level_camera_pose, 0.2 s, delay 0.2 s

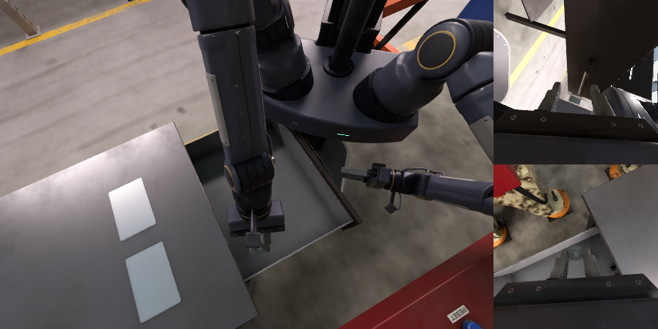R -8 555 41, 6 87 -50, -99 0 -11, 24. L 276 721 282, -93 22 30, -26 -96 -13, 50. Camera 761, -6 91 41, 100 7 0
R498639260506587450401500489024 L569680320407522530474404487050

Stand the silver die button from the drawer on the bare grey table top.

R486637255506587450401500489000
